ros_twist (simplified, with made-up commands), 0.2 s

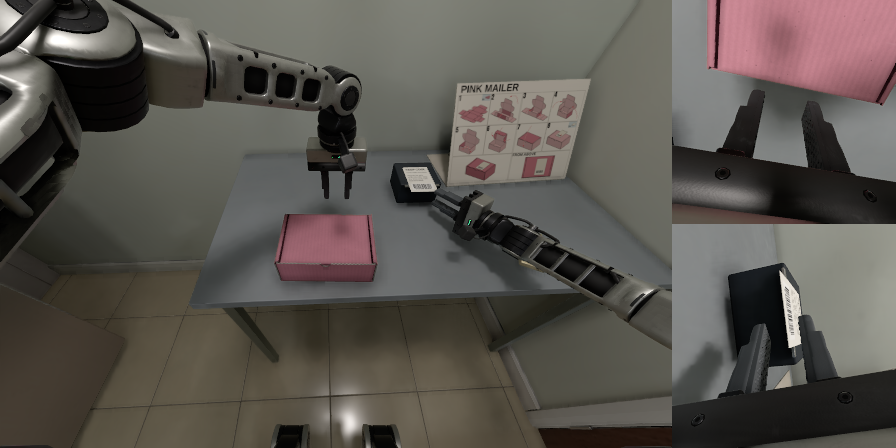R 593 -276 79, 82 56 -14, 11 8 99, 26. L 522 -1 161, 0 0 -100, 2 100 0, 34. Base. Head 0 49. Camera 119 0 512, 66 0 -75, 0 -100 0

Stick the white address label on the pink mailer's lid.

right_twist: {linear: {x: -0.001, y: -0.002, z: 0.000}, angular: {x: 0.01, y: -0.01, z: 0.02}}
right_gripper: {position: 0.026}
left_twist: {linear: {x: 0.000, y: 0.000, z: 0.000}, angular: {x: 0.00, y: 0.00, z: 0.00}}
left_gripper: {position: 0.034}
cmd_vel: {linear: {x: 0.000, y: 0.000}, angular: {z: 0.00}}
head: {pan: 0.00, tilt: 0.00}
